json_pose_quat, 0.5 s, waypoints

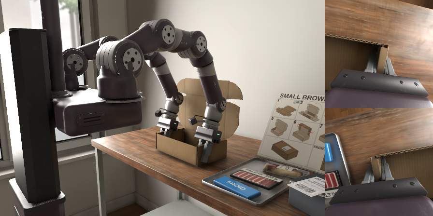R 434 -137 33, -36 1 -93, 1 100 1, 16. L 441 126 33, -37 1 -93, 1 100 1, 16. Base. Camera -313 -869 411, 60 78 -16, 79 -61 -3
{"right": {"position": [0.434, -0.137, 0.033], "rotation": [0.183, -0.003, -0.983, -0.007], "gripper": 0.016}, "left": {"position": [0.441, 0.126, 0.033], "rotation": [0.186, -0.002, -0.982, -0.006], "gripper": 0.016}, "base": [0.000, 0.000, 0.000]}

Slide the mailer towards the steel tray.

{"right": {"position": [0.434, -0.135, 0.033], "rotation": [0.182, -0.005, -0.983, -0.006], "gripper": 0.000}, "left": {"position": [0.441, 0.128, 0.032], "rotation": [0.186, -0.002, -0.983, -0.003], "gripper": 0.008}, "base": [0.004, -0.036, 0.015]}
